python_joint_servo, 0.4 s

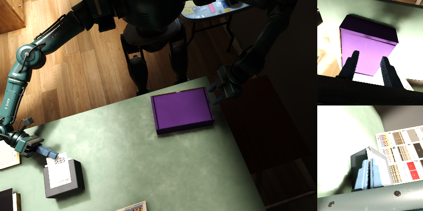R joints 81 68 -109 37 6 81 2, 528 -530 389, 60 75 -28, 42 1 91, 3. L joints 99 40 -90 90 -67 77 -44, 498 108 447, -2 -42 -91, 100 -6 1, 44. Torso joints 442. Base. Camera 817 -150 1259, -39 6 -92, 27 96 -6
right.servo_j([1.416, 1.194, -1.909, 0.647, 0.112, 1.412, 0.029])
right.gripper.move(0.003)
left.servo_j([1.720, 0.698, -1.563, 1.576, -1.163, 1.351, -0.771])
left.gripper.move(0.044)
torso.move(0.442)
base.move(0.000, 0.000, 0.000)

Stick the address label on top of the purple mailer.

right.servo_j([1.406, 1.183, -1.913, 0.629, 0.110, 1.418, 0.031])
right.gripper.move(0.000)
left.servo_j([1.720, 0.694, -1.563, 1.570, -1.163, 1.352, -0.771])
